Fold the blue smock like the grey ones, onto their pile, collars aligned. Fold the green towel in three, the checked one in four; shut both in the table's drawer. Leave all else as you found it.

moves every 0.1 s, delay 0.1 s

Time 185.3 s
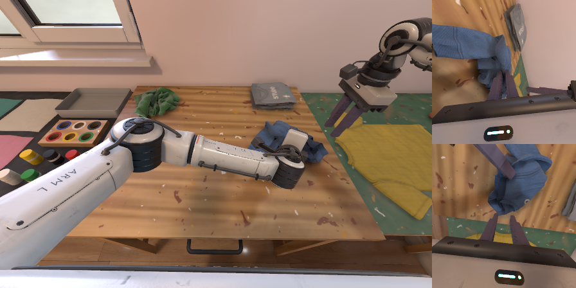C551 R595594342500600500500500600034e620525271 L566605343545547576524412541002e463556297

L499504498
hold
hold
hold
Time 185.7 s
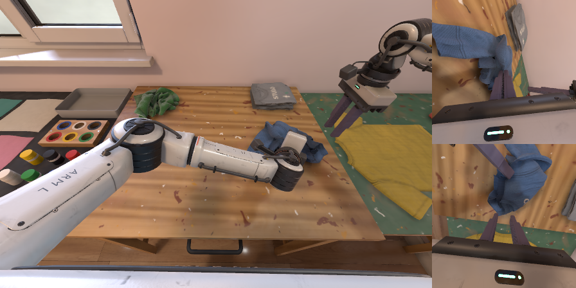C550 R595594342500600500500500600034e620525271 L566606343545547576524412541002e463557296

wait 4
L499498500
L499495500
L498493500
L497491500
L496488500
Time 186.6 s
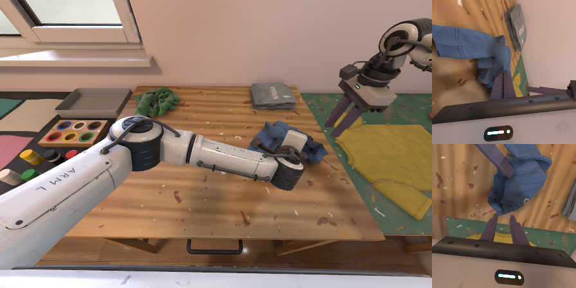C550 R595594342500600500500500600034e620525271 L565604343545547576524412541002e461555297

L496487500
L496487500
L497487500
L497488500
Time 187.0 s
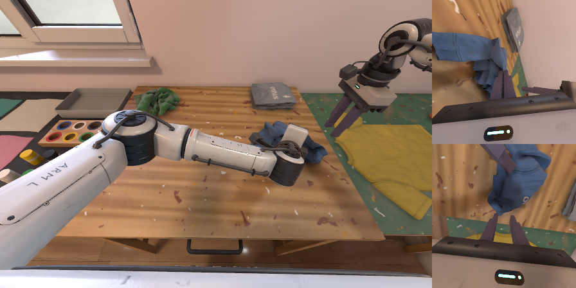C551 R595594342500600500500500600034e620525271 L563599342545547576524412541002e460553298

L497490500
L497492501
L498494500
hold
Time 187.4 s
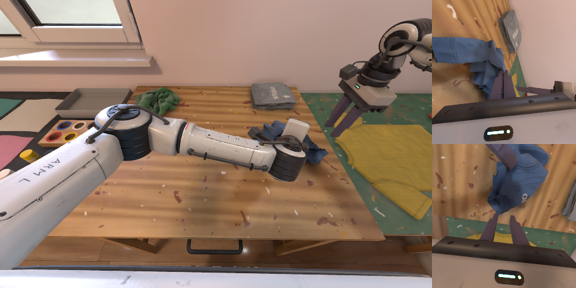C551 R595594342500600500500500600034e620525271 L562595343545547576524412541002e458551299

L500499500
hold
hold
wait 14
R499500499500503500500 L499499500
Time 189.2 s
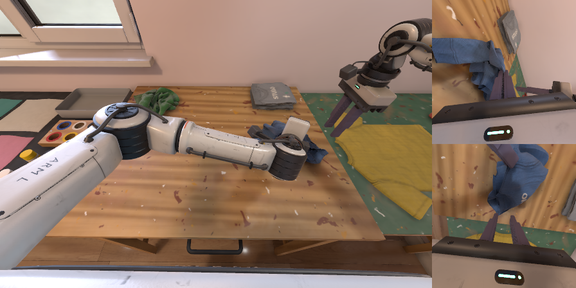C551 R595594342500600500500500600034e620525271 L562594343545547576524412541002e458551300

R499501497500507500500 L498498500
R498501495500511500500 L497498501499499500500
R498501494500513500503 L496497501498499501500
R497501493500515500500 L495496501
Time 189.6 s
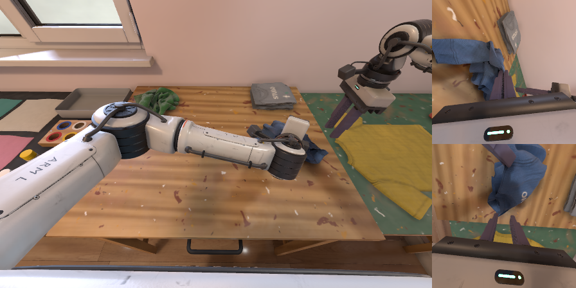C551 R595594341500600500510500599034e621526271 L561593343544548576523412541002e457550300

R497501492500517500504 L494496501499500501500
R497501492500518500500 L494496500498499501500
R497501492500518500500 L495496500498499501500
R497501492500518500500 L495496501498500501500
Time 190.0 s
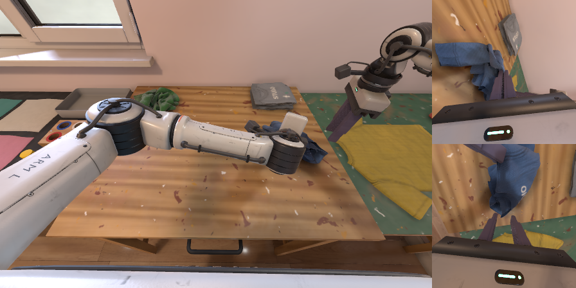C551 R593595338500600500534500594038e623526268 L559592343543550575524414544002e456548301

R497501492500518500500 L494497501498500501500
R497501492500518500500 L494496500499499501500
R497501492499518500504e502497496 L495496500499499501500
R497502491499518500500e502496496 L495496501498499501500e497491502
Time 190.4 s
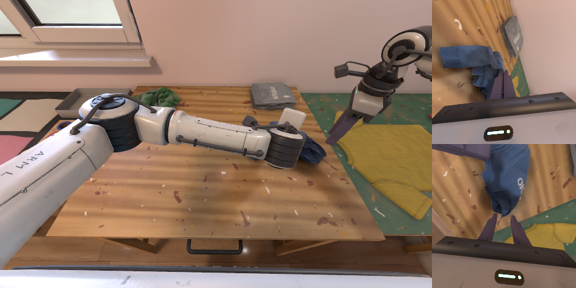C551 R592595334500600500559500581038e624526266 L556590343542553574525415546002e454547301

R497502492500518500505 L494496501498499501500e497491502
R497501492500518500500 L494496501498499502500e497496501
R497501491500518500500 L494496501e496497501
R497503491500518500500 L494496501499500501500
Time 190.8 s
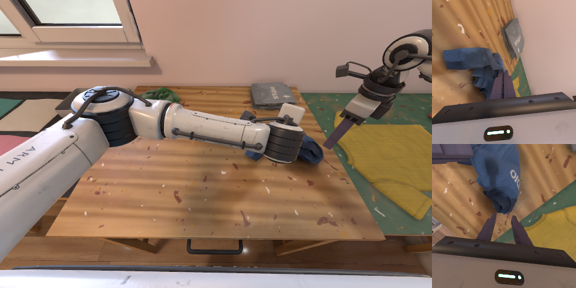C550 R591596331500600500579500562043e625525264 L554588343540556573526417549002e453544302

R497506492500518500500 L494496501
R497508493500518500500 L493496501499500500500
R497509493500518500500 L493496501
R497509492500518500500 L493495502
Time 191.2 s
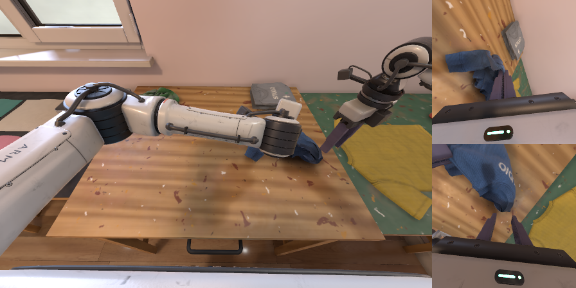C551 R589598327500600500593500538043e627526262 L551587344539557572527418550002e450543302

R497509492500517500500 L493495502
R497508493500516500500 L493496501
R497507494500515500500 L493497501
R498505495500512500500 L495497501
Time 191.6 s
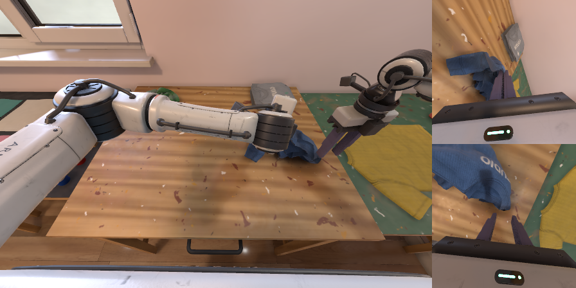C551 R588602323500600500600500510043e628528260 L548585345539557572527418550002e446542303

R499504497499508500500 L497497501
hold
R500501499500501500500
hold
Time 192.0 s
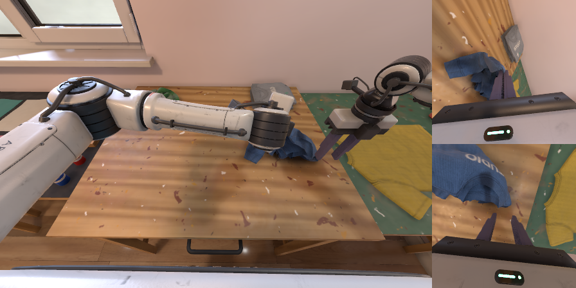C551 R587604322500600499600500500043e628528260 L547584345539557572527418550002e445541303

R500500500
hold
R499499500500499500500 L499500500
R499497500500497501500 L498497500499499499500
R499495501501494502500 L497492500497498498500
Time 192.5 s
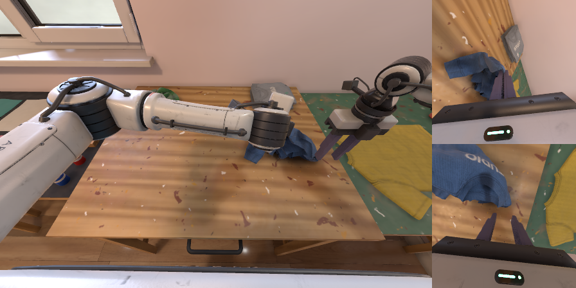C551 R587603322500600500600500500043e628528260 L546584345539557572527418551002e445541303

R499493501502490504500 L495487500495497497500
R497491500502487505500 L493484500494497497500
R497489501502485506500 L493481500493497496500
R497487502502484506500 L492480500493496495500
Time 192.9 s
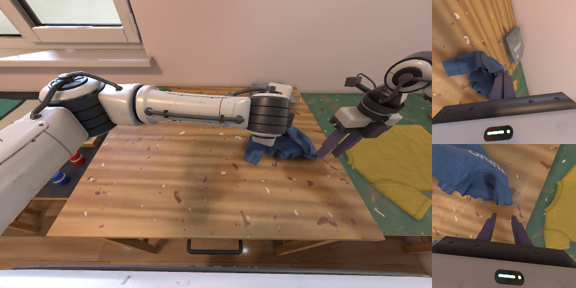C550 R587601322495600502599505514043e629528257 L544579345539560570522420557002e443540304

R497487501502484506500 L491480500493496495500
R497488501502484506500 L492480500493496495500
R497488501502484506500 L492479500492496495500
R497488501502484506500 L492479500492496495500
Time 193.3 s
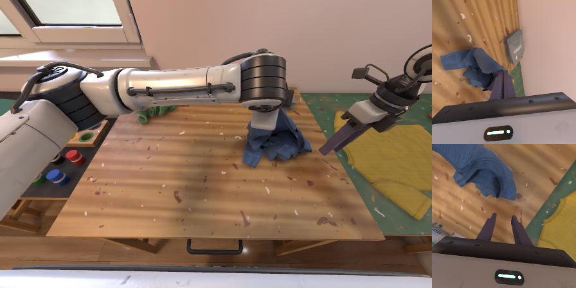C550 R585595323484599502590514540043e630528255 L540569345540565564511427567002e439536304

R497488501502484506500e500500500 L491479500493496496500e494489500
R496489501503484506500e500497499 L491480500493495496500e494489500
R495491502504485507500 L489481500493496497500e494491500
R494494503505486508500e502502496 L487481499494498499500e492491499
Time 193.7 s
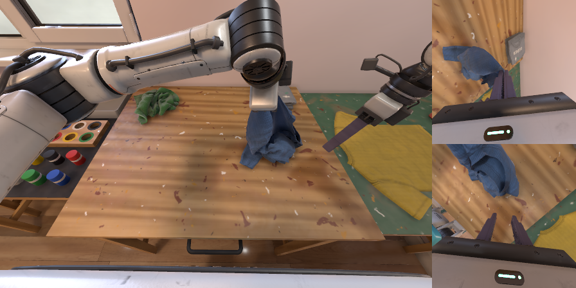C551 R584590324475597501576519562043e631527254 L536560345540570559502435576002e436532304

R492497503506487509500e503507495 L484482499494499500500e490489498
R492498503507488510500 L483483499494499501500
R491496504508488510500 L483481499495499501500
R491498503507487510500 L483482498495499501500
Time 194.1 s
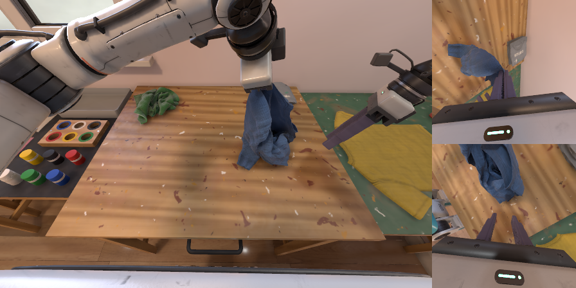C551 R581588325463593504562522575043e631529252 L530552344539574554501441581002e433528303

R492499504507488510500 L482483498495499501500
R492499504507488511500 L482483499495499502500
R491498503507488511500 L483482499495499502500
R491498503508488510500 L483482498495499501500
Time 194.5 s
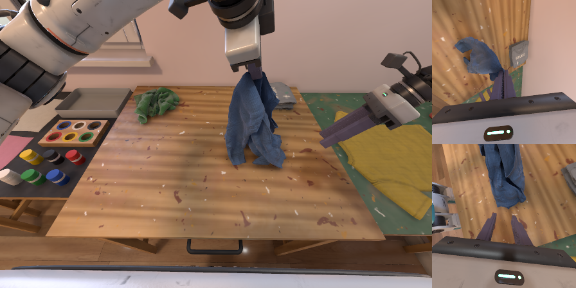C551 R577587326448585505543521588043e632531251 L523545344537579549500447585002e430523303

R491499504508488510500 L482483498495499501500
R491498504507488510500 L482483498494500501500
R490498504507488510500 L482482499495500501500
R489499504507489510503 L480483499496499501500
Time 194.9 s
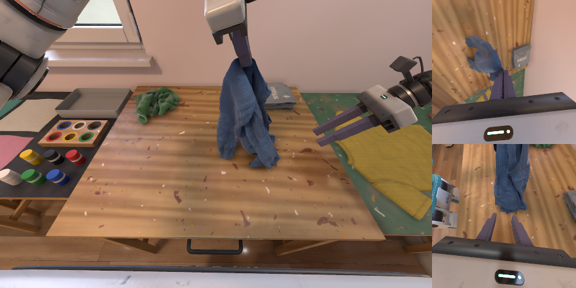C550 R573586328435576503523516596043e632533252 L515537343536583543501454589002e427519302

R487500505506492510500 L478484498
R485500506506495510505 L476483499
R484500506506496509500 L474484499
R484500506505497509500 L474484498
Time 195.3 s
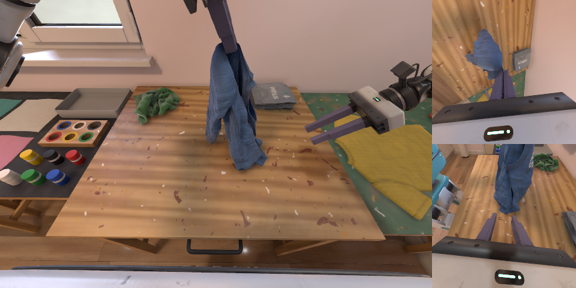C551 R567586330424565501508509599048e630536256 L505530342535585540500457590002e422516300

R485499507505497509500 L476485498
R486500506504497508500 L478486499
R489500504503497507500 L483489499
R493500503503498505500 L488492499
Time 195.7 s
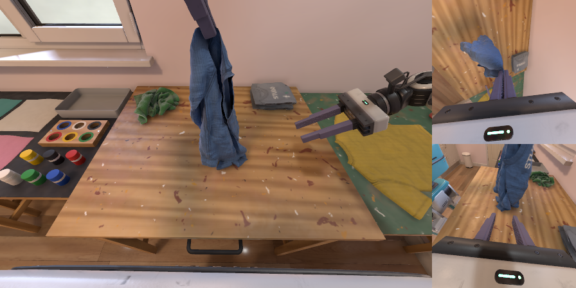C550 R561586333416554501502502600048e629539259 L495523341535585540500457590002e416514298

R496500501 L494496500
L498498500
hold
hold
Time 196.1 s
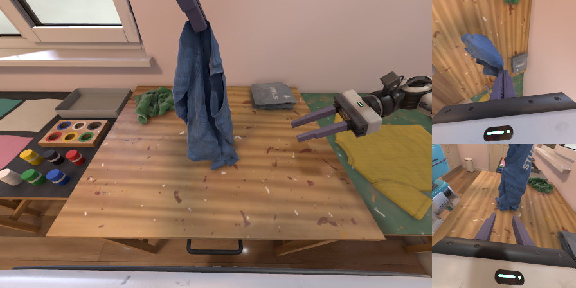C551 R559586334414550500500500600048e628540260 L491521341535585540500457590002e414513297

hold
hold
hold
hold
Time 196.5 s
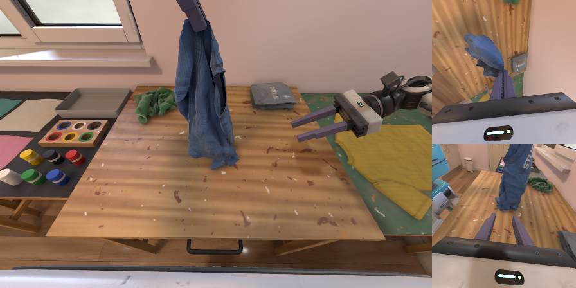C551 R559586334414550501501500600048e628540260 L491521341535585540500457590002e414513297

hold
hold
hold
hold
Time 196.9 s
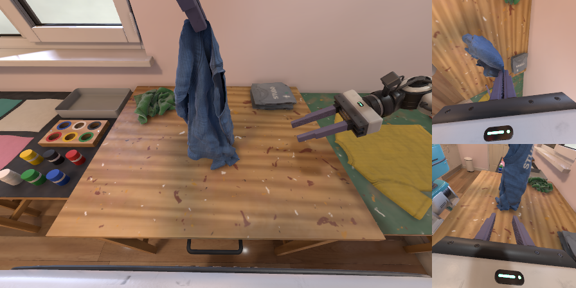C551 R559586334414550501501500600048e628540260 L491521341535585540500457590002e414513297

hold
hold
hold
L500500500
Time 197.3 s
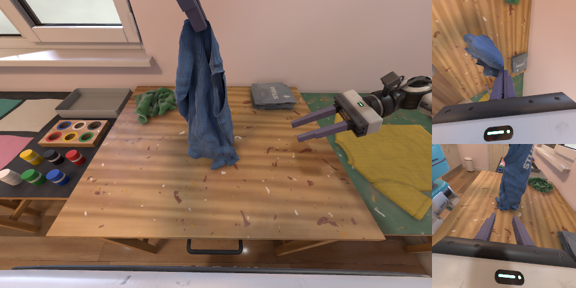C551 R559586334414550501501500600048e628540260 L491521341535585540500457590002e414513297

hold
hold
hold
hold
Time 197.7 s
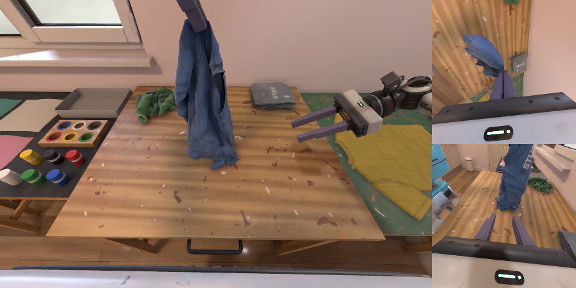C551 R559586334414550501501500600048e628540260 L491521341535585540500457590002e414513297

hold
hold
hold
hold
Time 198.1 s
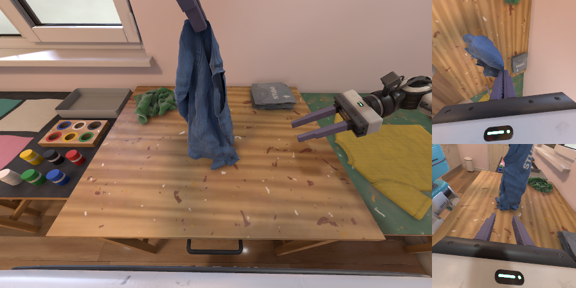C551 R559586334414550501501500600048e628540260 L491521341535585540500457590002e414513297

hold
R497500501500503501500 L500500503500499500500
R493500503501507502500 L501499507500498500500
R488499503501511503500 L502498511501497500500
R485498504501514503500 L502498514502496501500
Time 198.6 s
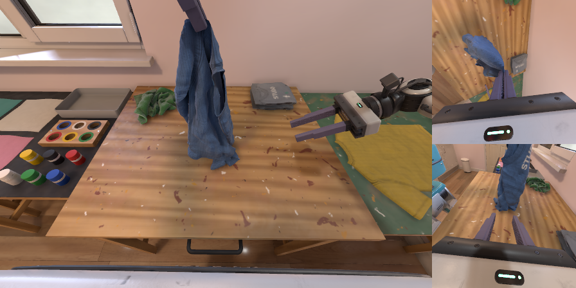C551 R557586334413549505505499600048e629540258 L491521343534585540499458591002e415513297

R484498504502516503500 L501498516502496501500
R484499504502516503497 L501499516501496500500e505495500
R484499504502516503500 L501499516501496500500e505496500
R484499505501516503496 L501498515502496500500e505496500
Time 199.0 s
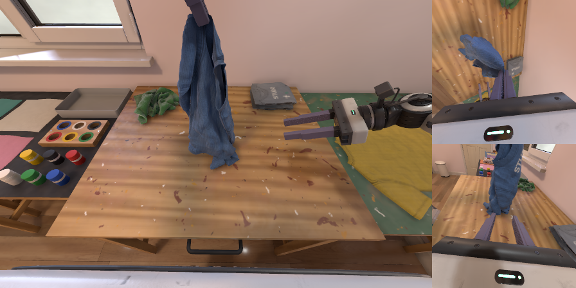C550 R550585336415545526528498596048e632540249 L492521349531585544494456590002e418511298

R484499505501516504500 L502498515502495500500
R485498505502515504500 L502498516502495500500
R485499504502515503500 L502499516502496500500
R485499505502515502500e500491502 L501499515502496500500e504499500
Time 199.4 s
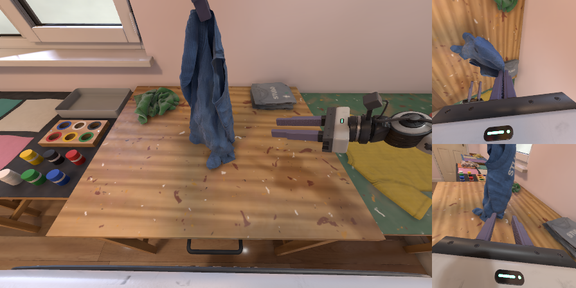C550 R543585338421540546550498587044e634540244 L493520356527584548488454588002e421510298

R486498504501513502500e499484510 L501498512501497500500
R489497503501509503497e497478513 L501498509501497500500e504497499
R489497501501507504500e494475517 L501499508e505499500
R492499502501508502500e492470520 L501499508501498500500
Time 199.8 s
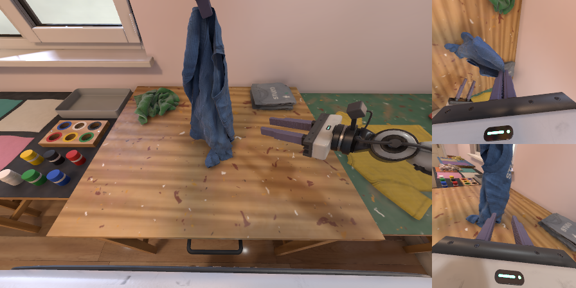C550 R537584339429536561565498576044e633534247 L493520362525583550484452586002e424508298

R492499503501510502500e488474524 L501498510501497500500
R490500505501514502500e486483528 L501498513502496500500
R489501504501513501500e485492528 L502499513502496500500
R492501503501510501500e487497523 L501500510
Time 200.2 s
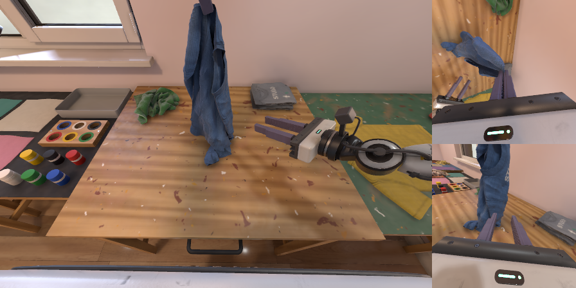C550 R533583341439532572576500565041e629523257 L494519366523582553480451585002e427507298

R496500502501506501500e493500513 L500499505501499500500
Re498502504
hold
R500500500
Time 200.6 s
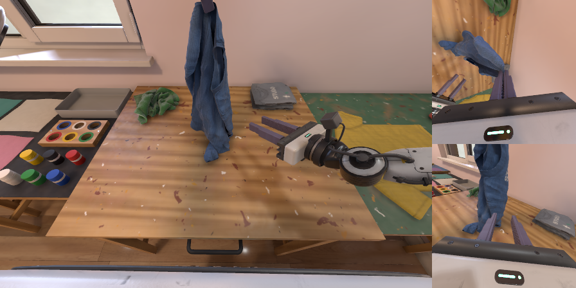C551 R530583341446531578582500557041e625523263 L494519369521581554479450584002e429507298

hold
hold
L500500500
hold
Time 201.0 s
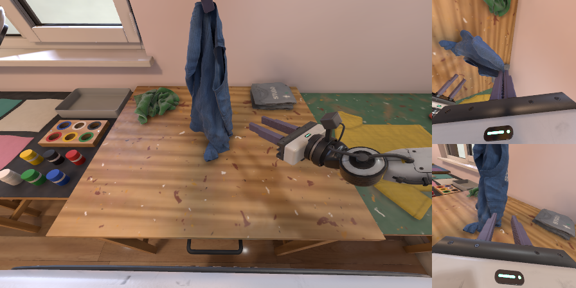C551 R530583341446531578582500557041e625523263 L494519369521581554479450584002e428507298

hold
hold
hold
hold
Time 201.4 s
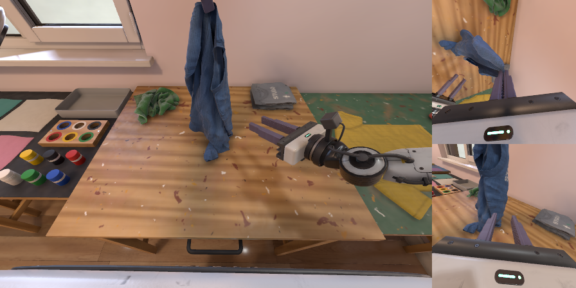C551 R530584341446531578582500557041e625523263 L494519369521581554479450584002e428507298

hold
hold
hold
hold
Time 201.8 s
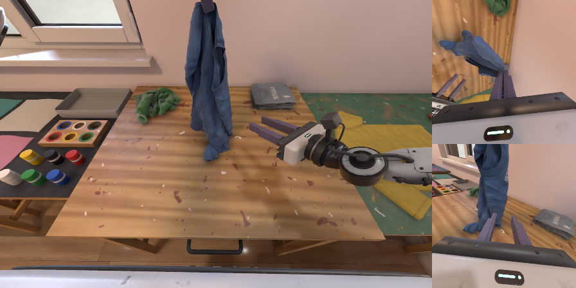C551 R530583341446531578582500557041e625523263 L494519369521581554479450584002e428507298

hold
hold
hold
hold
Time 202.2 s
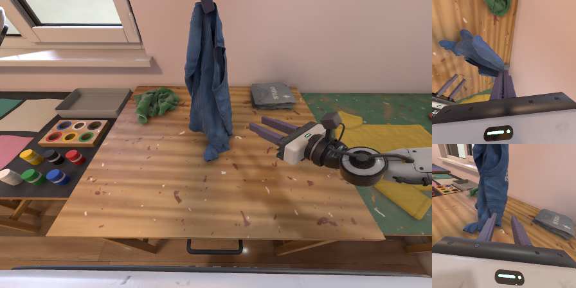C551 R530583341446531578582500557041e625523263 L494519369521581554479450584002e428507298

R499500500
R495499500500502500500
R491499501500505500497e490500516
R485500501501508500500e483506526
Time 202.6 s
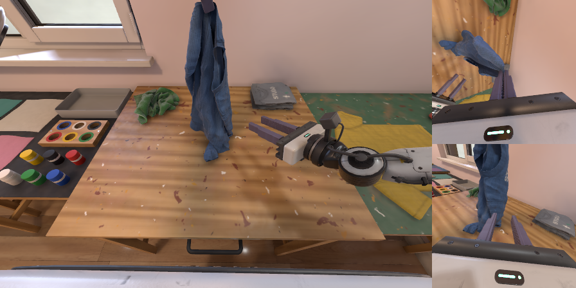C550 R529583341447530579583500556041e624522265 L494519369521581554479450584002e428507298

R481500500502510501500e479511532
R479499501502511501500e473516535
R478498501501512500500e467520536
R478499501501512500500
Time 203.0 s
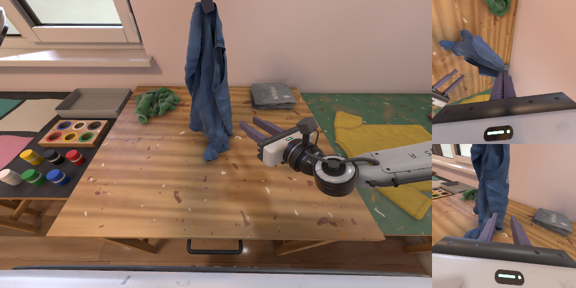C551 R522583342458528586590500544038e615527278 L494519369521581554479450584002e428507298

R478499501502511501497
R478499501502511501500
R479499501502512500500
R480499502502512500500
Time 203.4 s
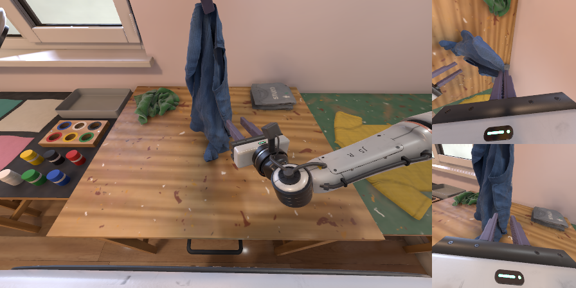C551 R512583342473527593596500528035e597534292 L494519369521581554479450584002e428507298

R482500505502510501500
R488502512501506501500
R493504519
R496505522
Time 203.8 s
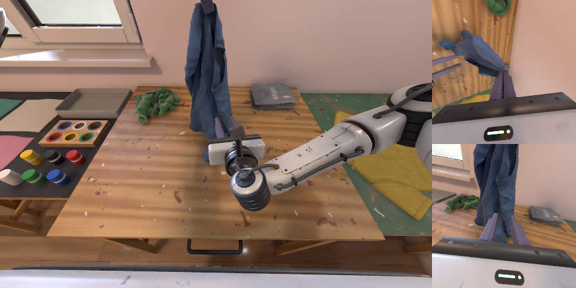C551 R504583345487524596599500513035e581541299 L494519369521581554479450584002e428507298

R497505521
R498504518
R499503513e497496501
R499502506e498496501
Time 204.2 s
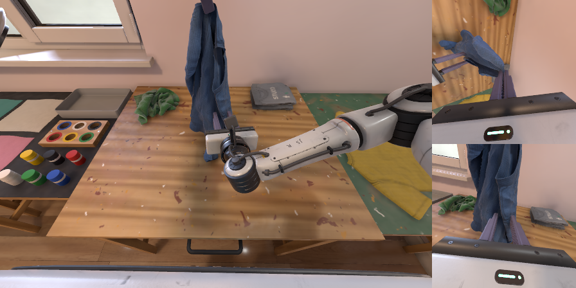C551 R503586354487525596599500513035e581541299 L494519369521581554479450584002e428507298

Re500500500
R500499500500500500497
hold
hold
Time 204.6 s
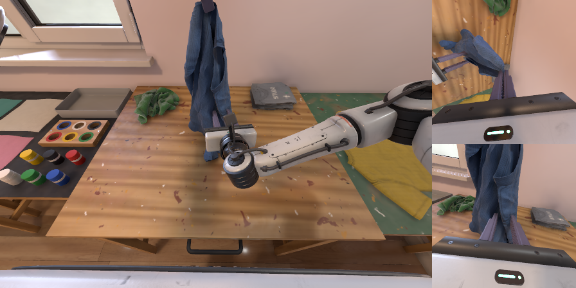C550 R502586355487525596599500514035e580540299 L494519369521581554479450584002e428507298

R500500500500500500490
hold
R500500500500500500510
hold
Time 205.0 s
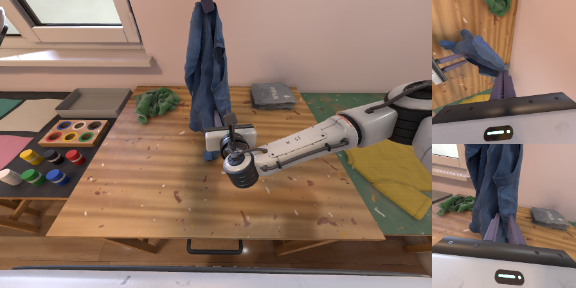C551 R502585355487524596599500513024e580540299 L494519369521581554479450584002e428507298

hold
hold
hold
hold
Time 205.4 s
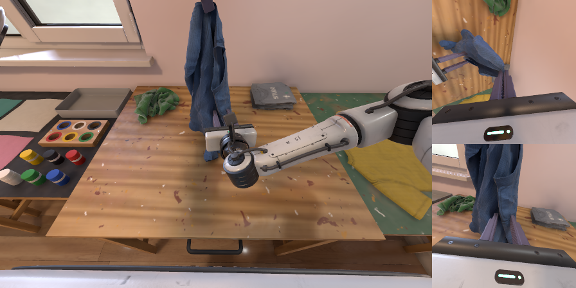C551 R502585355487525596599500513034e580540299 L494519369521581554479450584002e428507298

hold
hold
hold
R500500500500500500466
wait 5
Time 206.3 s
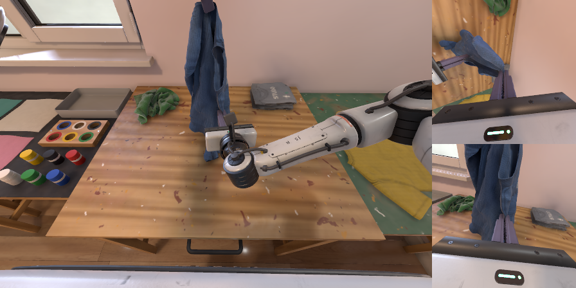C551 R502585355487525596599500513003e580540299 L494519369521581554479450584002e428507298

hold
hold
hold
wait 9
R503498499500497500500 L499499499
